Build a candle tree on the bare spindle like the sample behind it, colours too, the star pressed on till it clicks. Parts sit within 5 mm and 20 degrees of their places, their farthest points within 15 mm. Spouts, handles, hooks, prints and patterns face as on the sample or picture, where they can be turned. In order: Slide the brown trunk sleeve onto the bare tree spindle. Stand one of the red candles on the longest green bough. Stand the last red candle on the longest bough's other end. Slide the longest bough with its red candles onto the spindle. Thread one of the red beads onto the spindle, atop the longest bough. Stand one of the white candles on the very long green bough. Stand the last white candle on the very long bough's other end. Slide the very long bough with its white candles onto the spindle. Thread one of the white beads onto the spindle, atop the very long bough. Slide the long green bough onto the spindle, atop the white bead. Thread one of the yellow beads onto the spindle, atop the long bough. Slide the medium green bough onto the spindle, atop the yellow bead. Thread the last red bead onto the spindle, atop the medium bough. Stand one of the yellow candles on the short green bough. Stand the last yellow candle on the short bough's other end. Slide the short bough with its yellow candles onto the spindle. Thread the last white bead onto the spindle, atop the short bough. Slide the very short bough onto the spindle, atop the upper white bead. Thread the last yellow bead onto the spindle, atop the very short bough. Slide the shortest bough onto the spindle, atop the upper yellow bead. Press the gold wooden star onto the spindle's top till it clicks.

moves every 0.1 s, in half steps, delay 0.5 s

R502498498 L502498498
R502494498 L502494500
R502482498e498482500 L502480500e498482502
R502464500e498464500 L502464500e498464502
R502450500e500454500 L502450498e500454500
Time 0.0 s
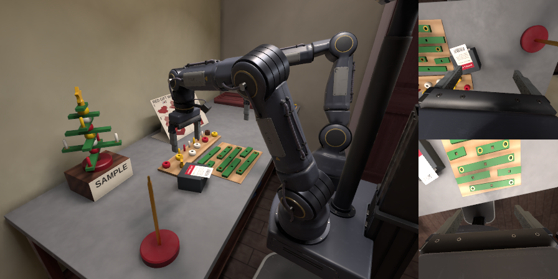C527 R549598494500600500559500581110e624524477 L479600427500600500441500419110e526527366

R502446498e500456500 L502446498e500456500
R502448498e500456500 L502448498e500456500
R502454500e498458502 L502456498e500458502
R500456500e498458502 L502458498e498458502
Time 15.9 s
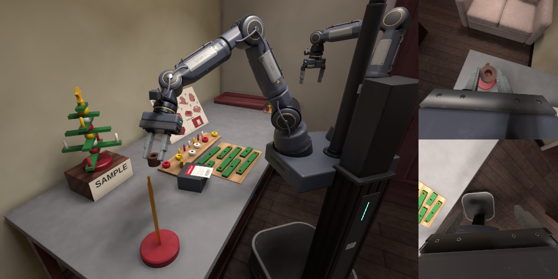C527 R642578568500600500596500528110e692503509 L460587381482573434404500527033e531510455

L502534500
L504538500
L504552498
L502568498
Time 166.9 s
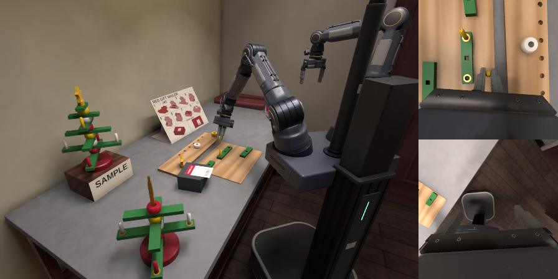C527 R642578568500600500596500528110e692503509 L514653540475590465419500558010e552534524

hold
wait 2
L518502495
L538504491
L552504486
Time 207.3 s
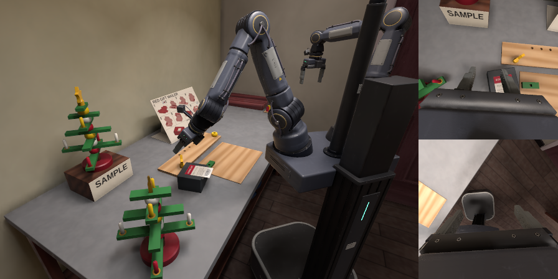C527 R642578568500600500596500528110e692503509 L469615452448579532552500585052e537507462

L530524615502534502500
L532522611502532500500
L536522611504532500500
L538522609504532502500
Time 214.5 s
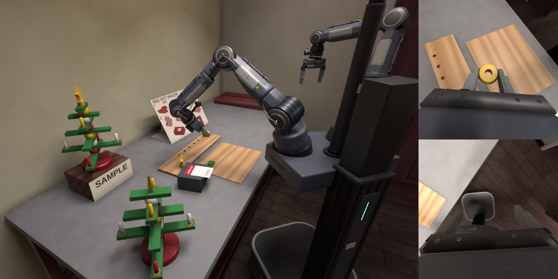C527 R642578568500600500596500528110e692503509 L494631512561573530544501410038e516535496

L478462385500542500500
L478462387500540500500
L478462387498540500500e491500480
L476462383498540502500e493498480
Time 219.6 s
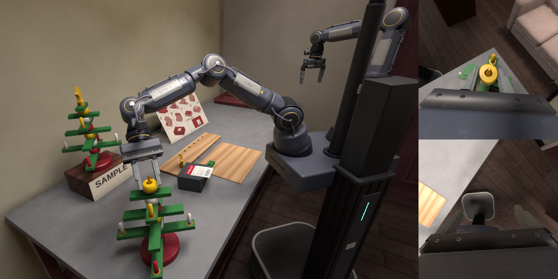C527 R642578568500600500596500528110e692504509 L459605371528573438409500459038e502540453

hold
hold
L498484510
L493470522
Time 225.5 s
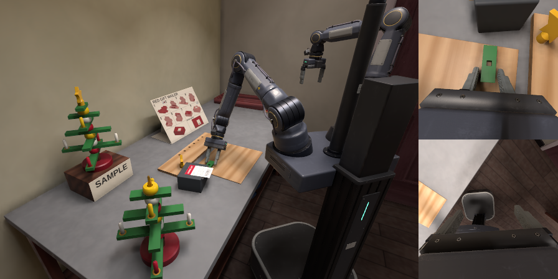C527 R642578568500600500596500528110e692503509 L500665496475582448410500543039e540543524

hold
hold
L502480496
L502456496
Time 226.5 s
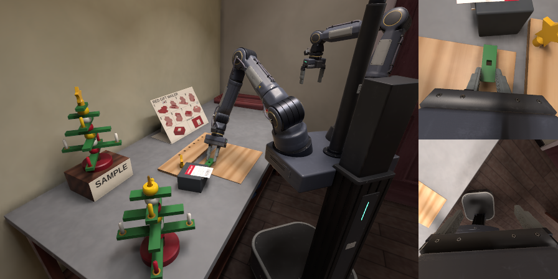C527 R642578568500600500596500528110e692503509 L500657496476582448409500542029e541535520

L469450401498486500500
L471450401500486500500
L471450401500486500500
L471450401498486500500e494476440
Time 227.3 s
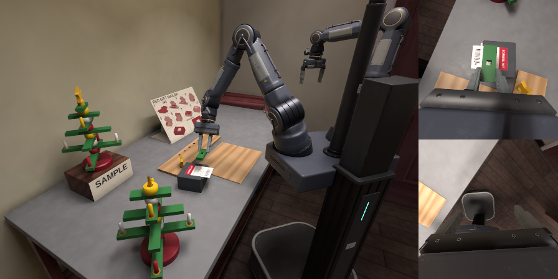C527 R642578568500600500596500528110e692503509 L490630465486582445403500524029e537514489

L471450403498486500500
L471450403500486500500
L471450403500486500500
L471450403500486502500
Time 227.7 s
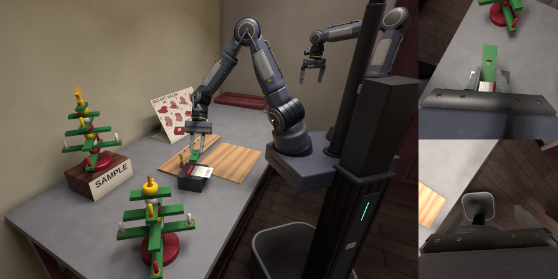C527 R642578568500600500596500528110e692503509 L483619445492582444401500513029e536510477

L471450403498486502500
L469448401498486500500
L469450401500486500500
L471450405500486500500
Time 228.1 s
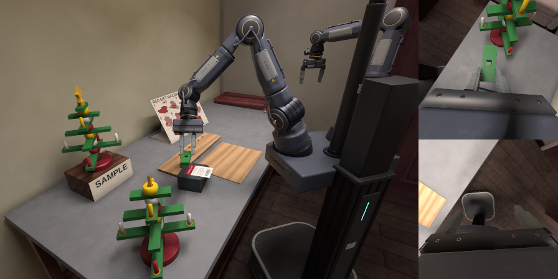C527 R642578568500600500596500528110e692503509 L476609425499582443400501503029e535509468

L473452407500488502500
L473454413500488502500
L480464431498490500500
L488474452498494500500
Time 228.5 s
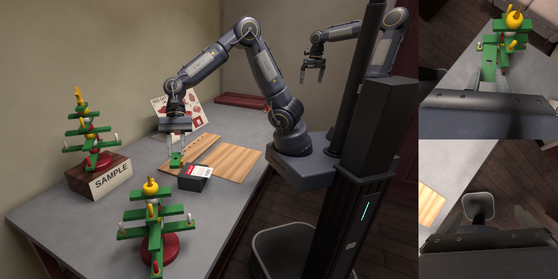C527 R642578568500600500596500528110e692503509 L469599404505582443400501493029e529512465

L495488478
L500494492
hold
hold
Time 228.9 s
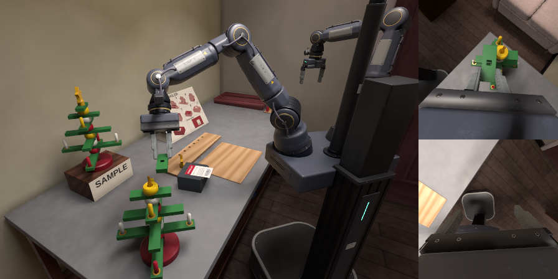C527 R642578568500600500596500528110e692503509 L464590387510582444401501484029e520518461

hold
hold
L504498500
L506498500
hold
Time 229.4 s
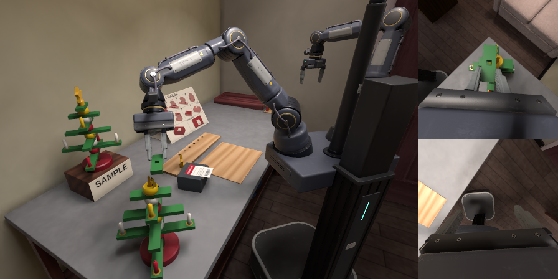C527 R642578568500600500596500528110e692503509 L462589384510582443401500483029e519519460

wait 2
L492500486
L481504473
L477508467
L479510469
L487514478
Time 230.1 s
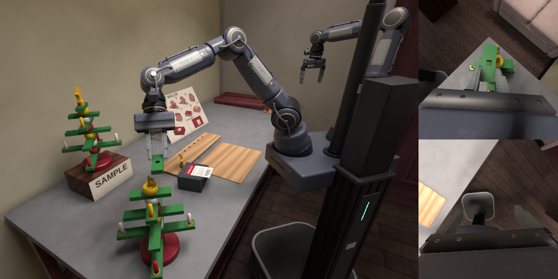C527 R642578568500600500596500528110e692503509 L463589384510582443401500483029e519519460

L496518490
L500522498
L502522500
L504524498
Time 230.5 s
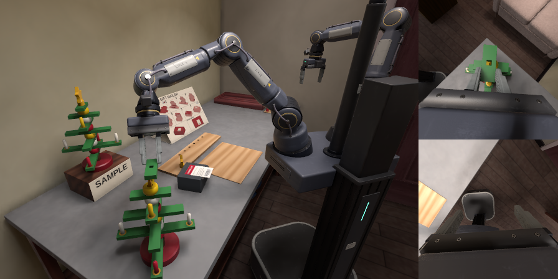C527 R642578568500600500596500528110e692503509 L458590379510582444401500483029e514524457

L504524498
L502522500
L502518500500500500510
L502510500
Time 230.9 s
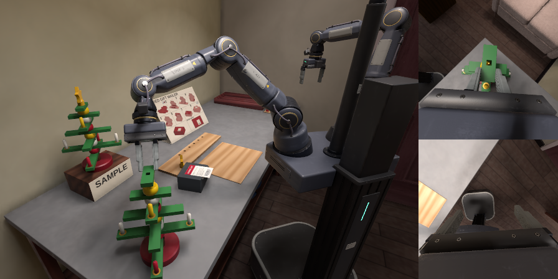C527 R642578568500600500596500528110e692503509 L457595378510582443401500483029e512526457

hold
hold
hold
hold
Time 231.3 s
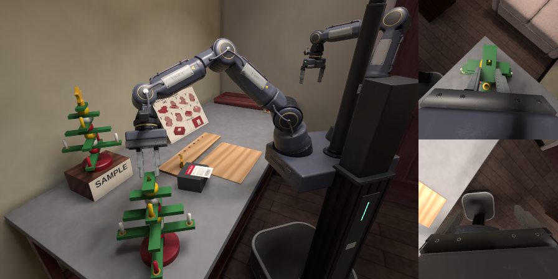C527 R642578568500600500596500528110e692503509 L457600377510582443401500483029e510528457

L504498498
hold
hold
hold
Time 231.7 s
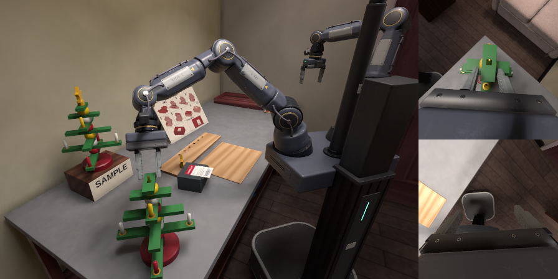C527 R642578568500600500596500528110e692503509 L457600377510582443401500483039e510528457

L500482512
L499468528500498500489
L495458542502500502500
L496462552504500502500e519480523
L500488572508500502500
L505518592512498502500
L509538602516498501500
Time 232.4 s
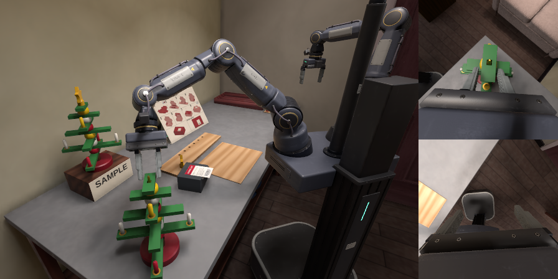C527 R642578568500600500596500528110e692503509 L457599379510582443401500483039e511527458

L510544608518500503500
L510550610520500503500
L510550610520500503500
L510548608520498503500
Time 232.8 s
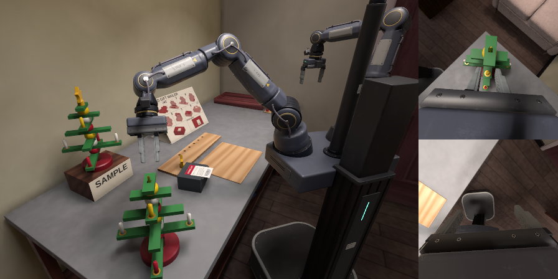C527 R642578568500600500596500528110e692503509 L456594392509584447401500483028e516522463

L510548608518498503500
L508548608518500503500
L508550612520500503500
L510548608520500505500
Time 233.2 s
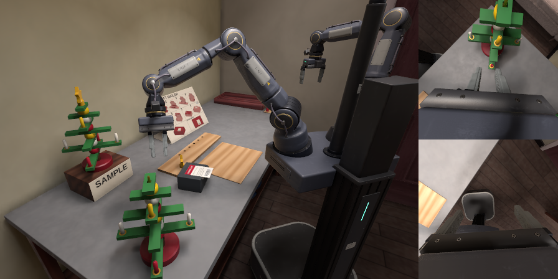C527 R642578568500600500596500528110e692503509 L458604415508590458402500482028e520519467

L510548608520500505500e501506524
L510546608520500503500
L508546608518498503500
L508548610520498503500
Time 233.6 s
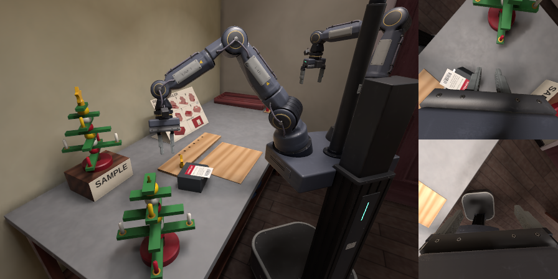C527 R642578568500600500596500528110e692503509 L460614438506595470402500482028e522518471

L509548606520500503500
L509550598518500503500
L507552588516500503500
L506550556510500504500
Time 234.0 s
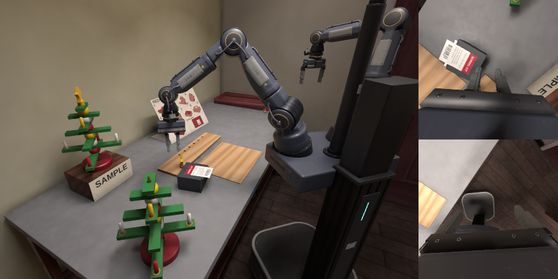C527 R642578568500600500596500528110e692504509 L461625461503599484402500481028e521520476

L503542522
L502524504
hold
hold
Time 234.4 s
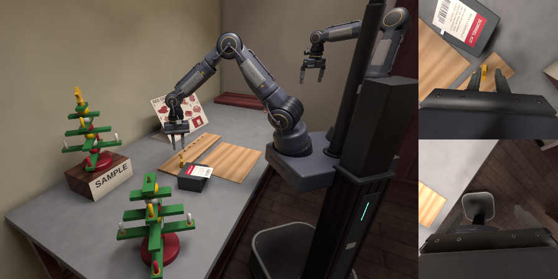C527 R642578568500600500596500528110e692504509 L463636483501600497402501481028e518524481

L502514500
L502530500
L500538500
L500536500
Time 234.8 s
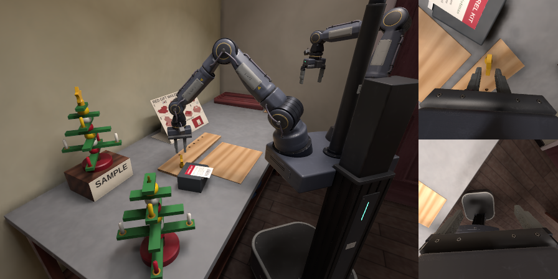C527 R642578568500600500596500528110e692504509 L463643488500600500402500481028e516527483

L502538498
L502536500
L502534498
L502528498
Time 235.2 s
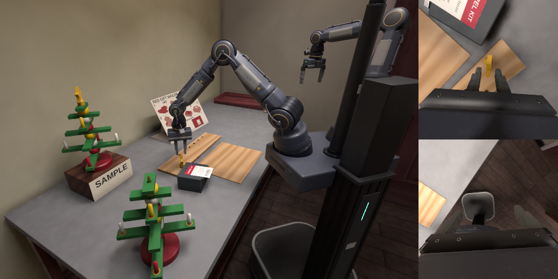C527 R642578568500600500596500528110e692504509 L463647489500600500402500481028e514530484

L502516500
L502504500
hold
L502498498502500500472
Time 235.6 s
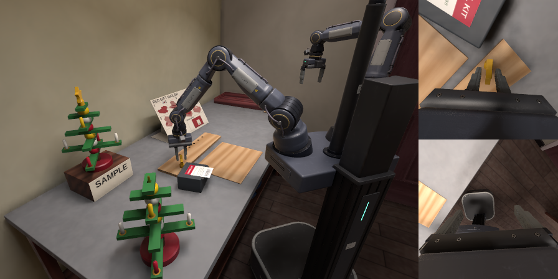C527 R642578568500600500596500528110e692504509 L463656489500600500402500481028e510535485

hold
L502498498500500500500
hold
hold
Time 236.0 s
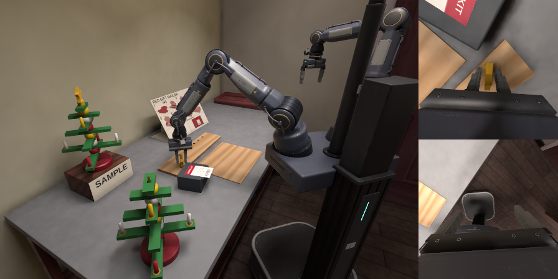C527 R642578568500600500596500528110e692504509 L463659489500600500402500481028e509537485

hold
hold
hold
L502478498e510488506
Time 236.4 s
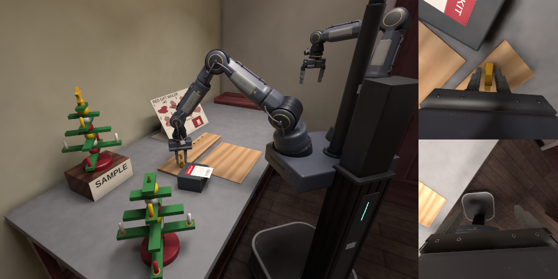C527 R642578568500600500596500528110e692504509 L463659489500600500402500481017e509537485

L502456494
L497434476
L491426454
L482428429
L475438413
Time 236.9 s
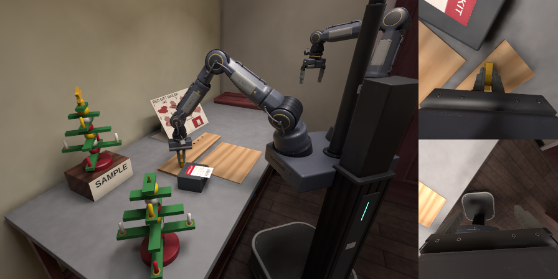C527 R642578568500600500596500528110e692504509 L463658488500600500402500481012e510536485

L473444407
L473444407
L475442405
L475442407
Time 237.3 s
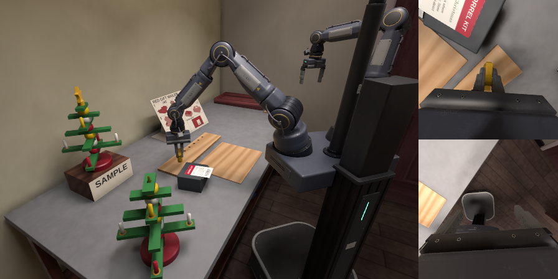C527 R642578568500600500596500528110e692503509 L461644480500600500402500481012e514527479

L477440403500502500500
L481440405
L485440402
L489440402
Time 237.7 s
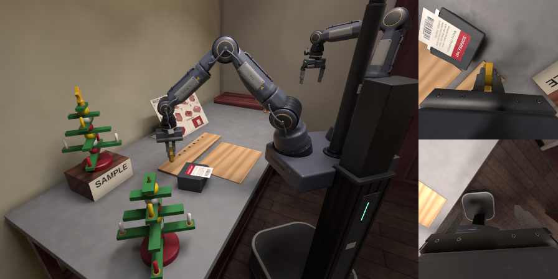C527 R642578568500600500596500528110e692504509 L455632461500600500402500481012e515524469

L495440402
L501442402
L507440400
L511442404
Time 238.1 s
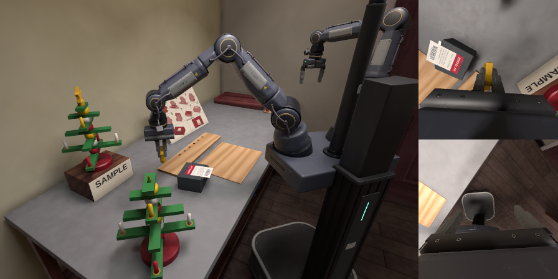C527 R642578568500600500596500528110e692504509 L450620441500600500402501482012e515523461

L515442405
L521442405
L527442403e497508466
L531442405e497512464
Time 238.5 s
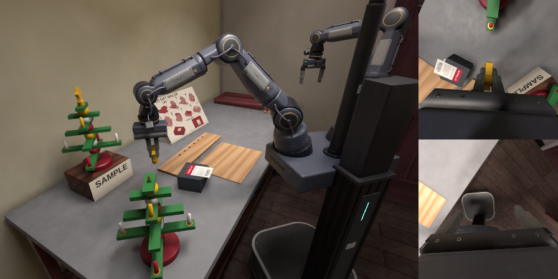C527 R642578568500600500596500528110e692504509 L449608420500600500402501482012e515523453

L531446409500502500500
L533450415
L528460435
L519472457
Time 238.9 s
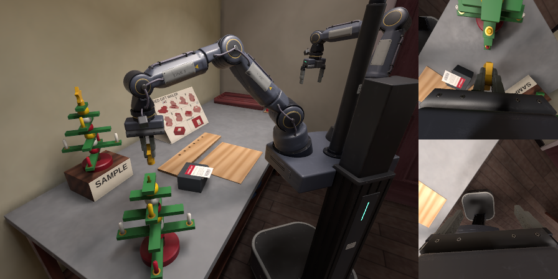C527 R642578568500600500596500528110e692503509 L452596400500600500402500482012e514525446

L509486478
hold
L502498500
hold
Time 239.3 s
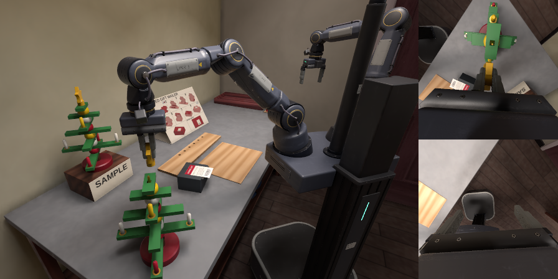C527 R642578568500600500596500528110e692504509 L458586383500600501402501483012e514528437

hold
hold
L501500484
L501504468
L501508462
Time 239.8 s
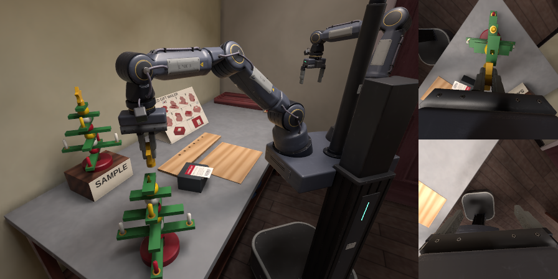C527 R642578568500600500596500528110e692504509 L459584380501600500402501483012e514528435

L501512466
L501516480
L504520492
L502522498
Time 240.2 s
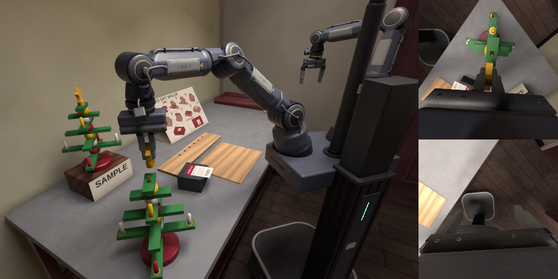C527 R642578568500600500596500528110e692504509 L458584377501600500402501483012e513531432

L502522500
L502522500
L502522500
L504522500
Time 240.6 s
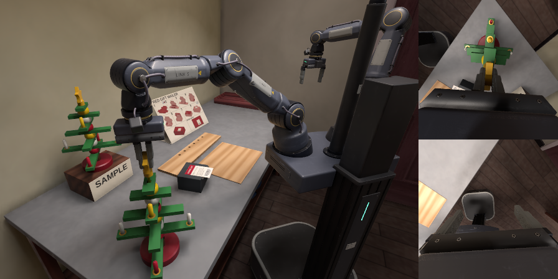C527 R642578568500600500596500528110e692504509 L458588373500600500402501483012e512534429

L504530500500500500500
hold
hold
L504522498
